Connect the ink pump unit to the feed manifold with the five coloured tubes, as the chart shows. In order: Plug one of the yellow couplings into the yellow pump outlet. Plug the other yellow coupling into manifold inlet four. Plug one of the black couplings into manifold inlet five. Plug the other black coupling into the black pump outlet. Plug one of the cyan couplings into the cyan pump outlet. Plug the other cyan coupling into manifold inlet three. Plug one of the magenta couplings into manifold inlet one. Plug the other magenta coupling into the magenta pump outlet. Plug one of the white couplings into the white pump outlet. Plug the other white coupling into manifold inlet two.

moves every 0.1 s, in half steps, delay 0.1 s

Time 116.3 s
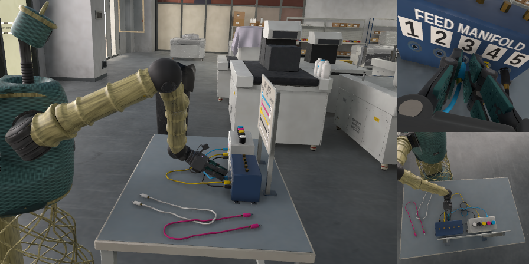C518 R533665612589545494494500400014e474546539

R513498499
R515498499
R517500500
R518500498
R520500499
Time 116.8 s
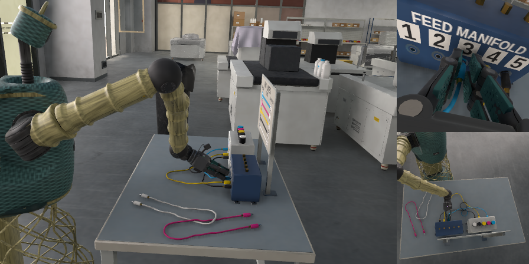C518 R535665612589546494494500400014e474546538

R522500498
R527500497
R527500497
R524498498
R529498498
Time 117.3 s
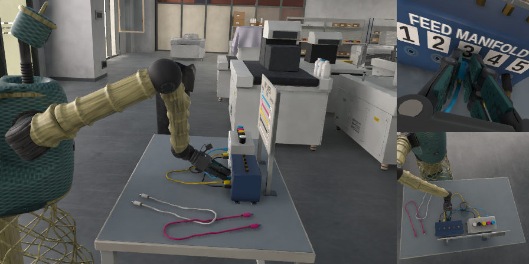C518 R536665612588547495494500400014e474546537

R531498497
R503502499501500498500
R503500499
hold
hold
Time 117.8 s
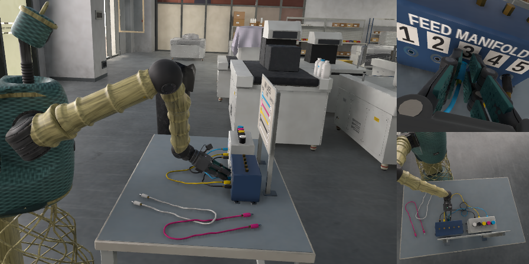C518 R536665612588547495494500400014e474546537

hold
hold
R498498499500500496500
R496498499
hold
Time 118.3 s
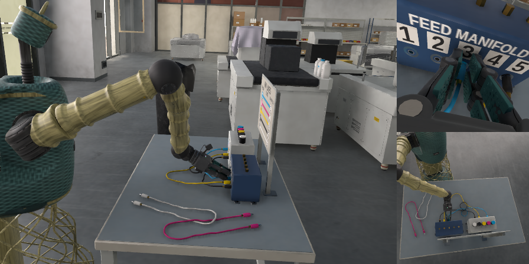C518 R536665612589546495495501400014e475547537

R496498499498502499500
hold
hold
R500498500500500500500
hold
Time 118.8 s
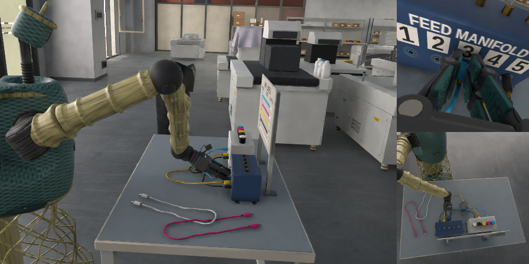C518 R536665612589545495494500400014e475547537

hold
hold
R500500500500500500500
hold
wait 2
R500500500500500500518
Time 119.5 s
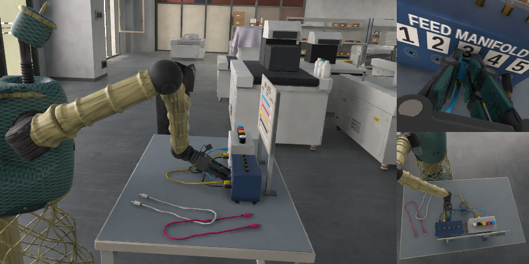C518 R536665612589546495494501400014e475547537

hold
hold
hold
R497496501
R487486500498500499500
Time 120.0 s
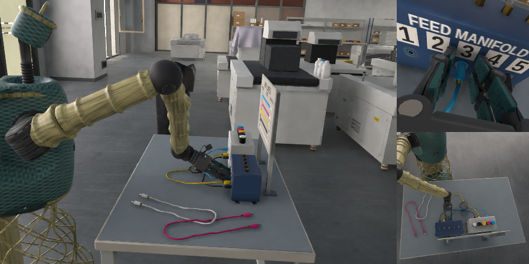C518 R536665612589546495494501400032e475547537

R474472497
R459450489
R452432474
R461428445
R477436419500498500500e455444410
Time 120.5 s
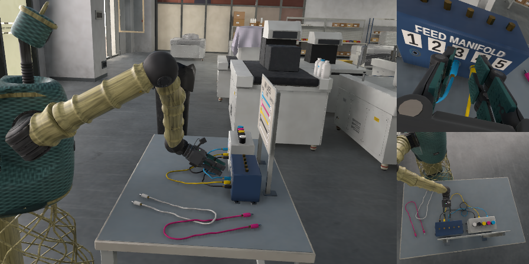C518 R528655609589545495494500400032e470539532

R497454405499492504500
R514472401498486506500
R525490400500480506500
R530502402500476506500e456512360
R533512406500476504500e457522371
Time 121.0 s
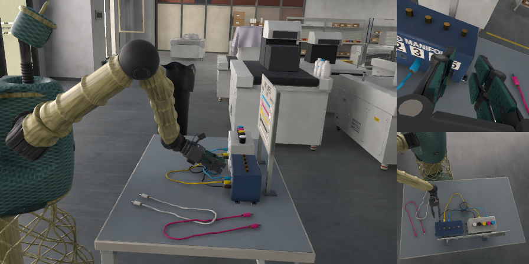C518 R528644584588548504505499400032e458530500

R538520410500476504500
R541534413501478503500
R543548420499480502500
R542566433500488500500e497568433
R539574448500494500500
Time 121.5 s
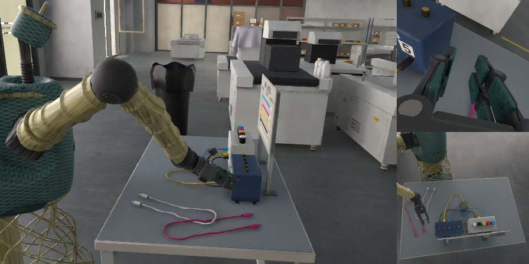C518 R539652560583551522526500403032e448542468

R531570469
R521558484
R513540494
R507524498
hold
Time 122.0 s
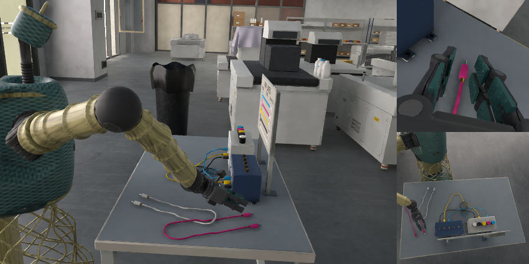C518 R547669551583551524528500404032e453557462

hold
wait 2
R499500502
hold
R499500504
hold
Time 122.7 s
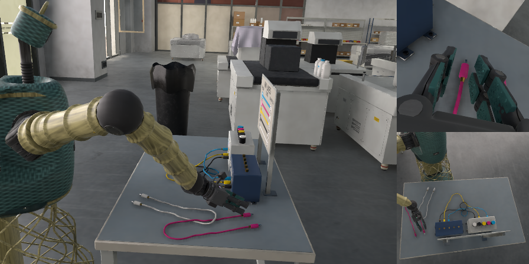C518 R547670551583551524528500404032e453558462

hold
hold
R500500500
R505502498
R508504496500502500500
R508504496
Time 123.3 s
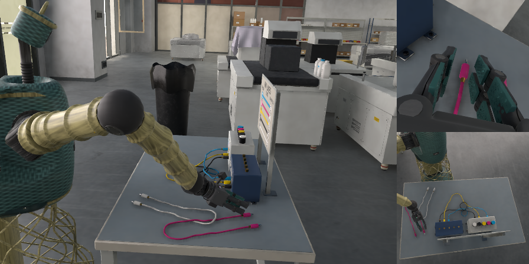C518 R548670551583551524528500404032e454559462

R510504497
R510504497500502500491
R507504498
R504506500e503502503
R503508499e505506504
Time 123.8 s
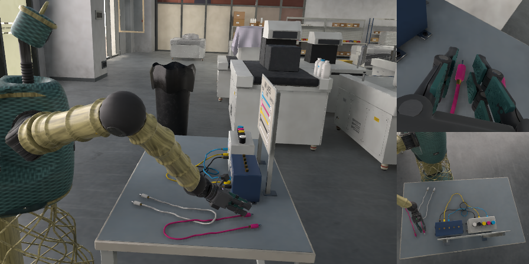C518 R550672550583551523527500404023e455560463

R502508501e504504501
R502506501e504506501
R502508501e504506501
R504508501e504506501
R504508501e504506501
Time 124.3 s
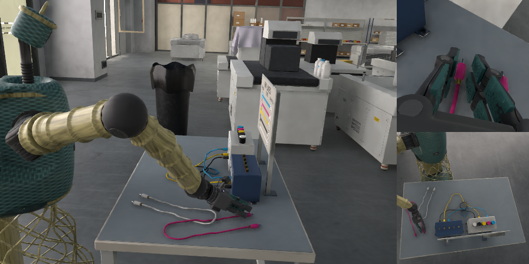C518 R551674550583551523527500404023e456561464

R504506500e504506501
R499498502
hold
R500500500
hold
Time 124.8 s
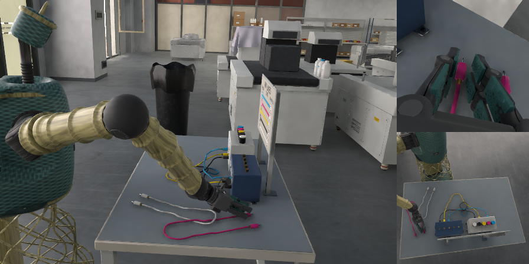C518 R552675550583551523527500404023e456562464

hold
hold
R500498500500500500477
hold
hold
hold
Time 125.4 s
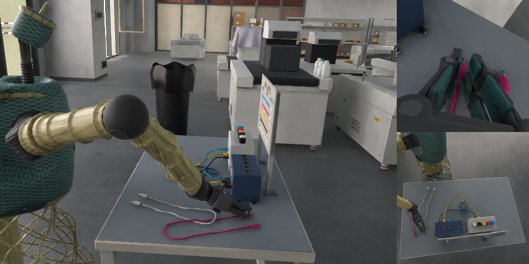C518 R552675550583551523527500404014e456562464

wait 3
R495486502
R490468505
R475442514500502500500
R460424526500504500500
R449418541499508502500e478422530
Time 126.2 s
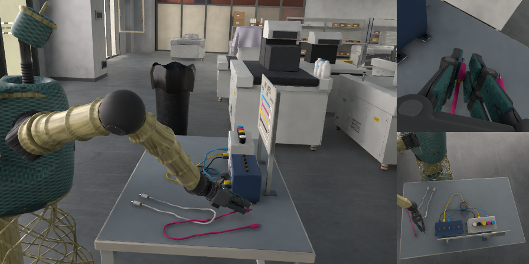C518 R549668551583551523527500404014e454557463

R441420555499510502500e484416548
R438430569499512502500e495420564
R437440577499512502500e504428576
R439452584497512501500e511436590
R443460590498514499500e518446601
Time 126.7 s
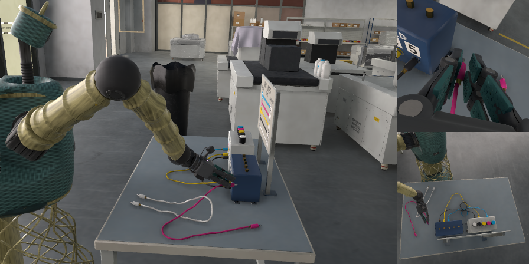C518 R534648567584552516518501402014e450537476

R448470598500514500500e524454614
R453480604500514500500e527464623
R460492607500514500500e530476631
R468502608500512500500e529488635
R481510608499512497500
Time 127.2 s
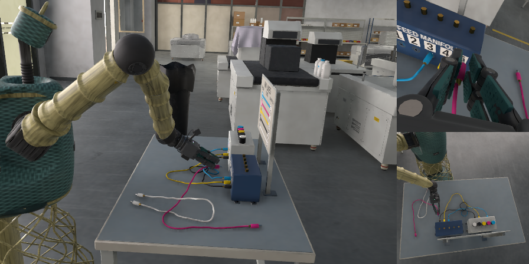C518 R520641593586552505505500400014e457526507

R491522610499510497500
R506536609501508498500
R518546601501508498500
R532556587e530552601
R539562572e528556579
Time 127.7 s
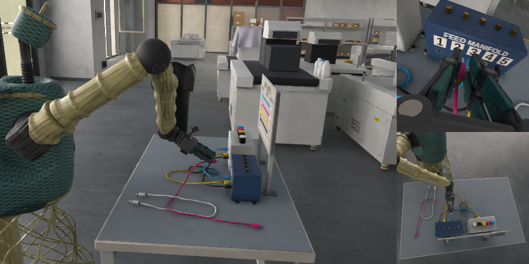C518 R519649622586550496495500400014e466532542

R542558548e526554550
R540548525e521544529
R528534511
R516520502
R507508498
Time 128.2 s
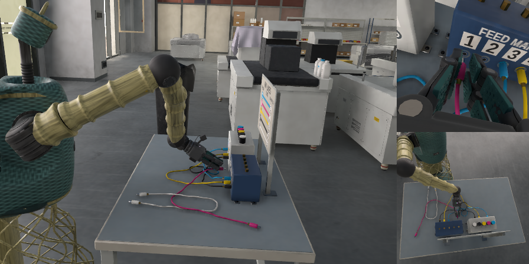C518 R529663635586550495495500400014e472545556

hold
hold
hold
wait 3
R501500498
hold
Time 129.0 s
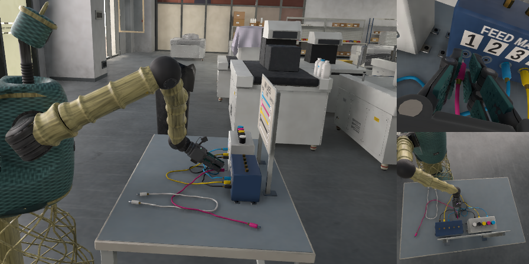C518 R530664634586550496495500400014e473546556

hold
hold
hold
hold
hold
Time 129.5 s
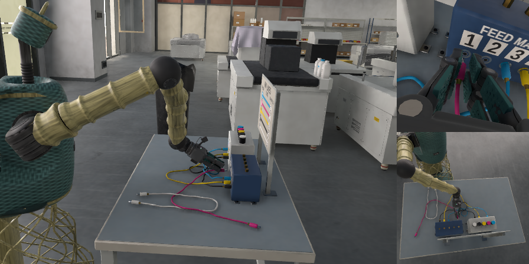C518 R530665634586550496495500400014e473546556

R500498500
R504500500
R509500499
R510500497
R510500497
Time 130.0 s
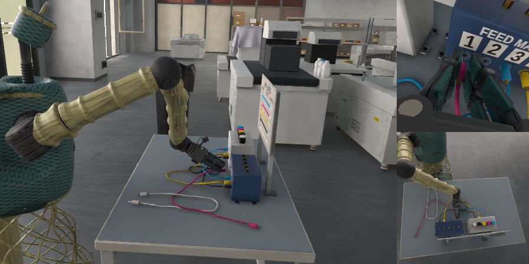C518 R532665634586550496495500400014e473546555

R509500499
R511500500
R511500500
R511498500
R511498500
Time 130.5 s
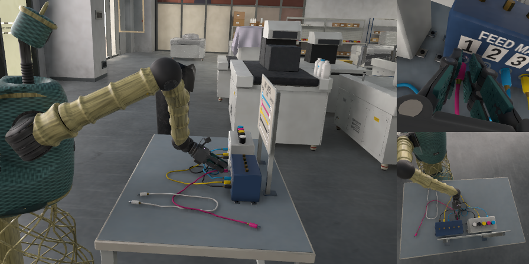C518 R534665633586550496495500400014e473547555

R515498499500500500500
R517498500
R515498499
R517500500
R522500500
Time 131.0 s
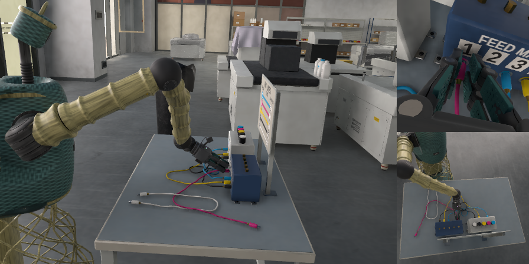C518 R536665633585552496495500400014e473547554

R523500500
R522500500
R522500500
R526500499
R530500499
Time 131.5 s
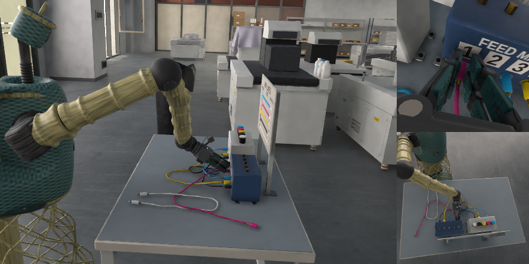C518 R537665633585552496495500400014e474548553

R502502501500500500500
R502500501501500498500
hold
R504500500
hold
hold
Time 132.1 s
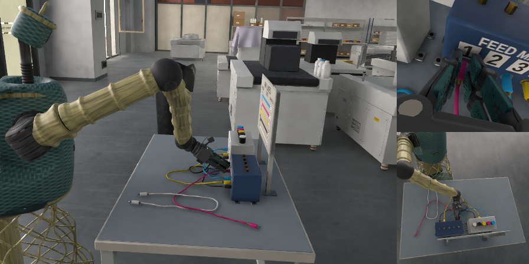C518 R537665633585552496495500400014e474548553

R500498500500500496500
R496498500
hold
hold
R498498499
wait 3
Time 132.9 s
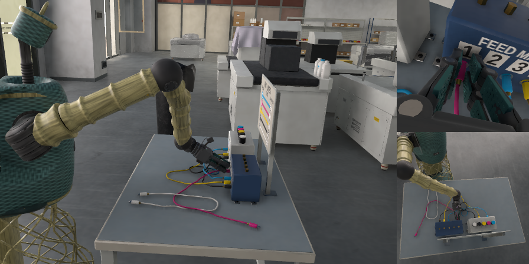C518 R537665633586551496495500400014e474548554

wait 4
R500500500500500500518
hold
hold
hold
R496496500
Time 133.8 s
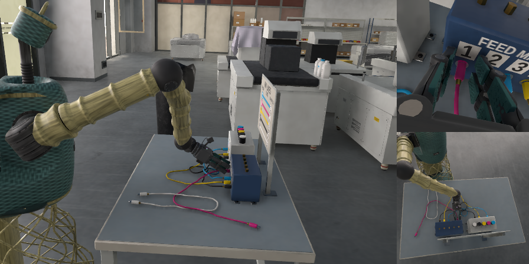C518 R537665633586551496495500400032e474548553

R486486497
R476474489
R463458469500504496500
R453448442498510493500
R457446416497514490500
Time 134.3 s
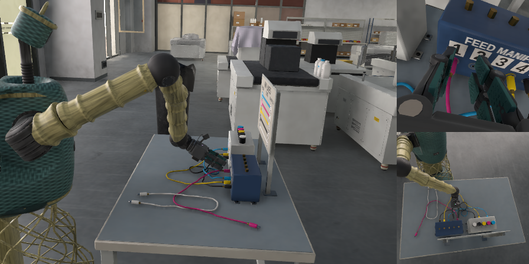C518 R530658628587549494493500400032e472543550

R466454396497516490500e477454442
R482466382498516493500e478462434
R495478376498516493500
R506488374500518496500
R517496376499518497500
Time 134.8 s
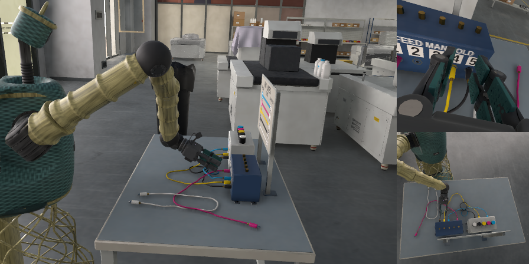C518 R524648599589542482480500402032e466532533

R527504378501518498500e491502422
R536512381502518501500e492506424
R542520388502516505500e494514425
R547526392502516507500e495520428
R552534396502516507500e497526435
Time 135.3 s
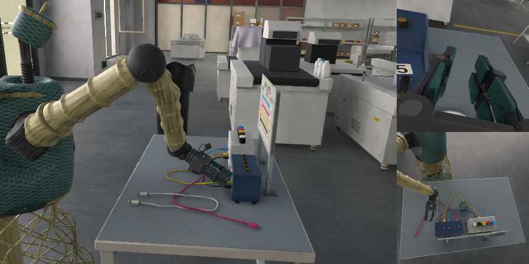C518 R534651566584544469465501406032e463533511

R554540403502514507500e502532443
R554546413504512508500e505534453
R552550423504510508500
R543548441500506504500
R531542463501504503500
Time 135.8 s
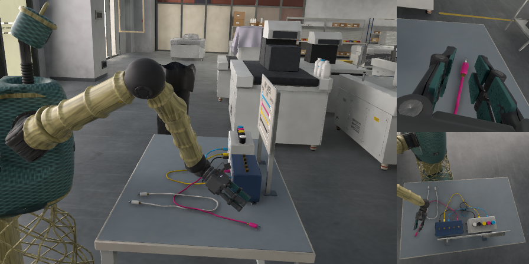C518 R549663542577550461455500411032e464542496

R517532478
R507520492
R501508498
hold
R499498502
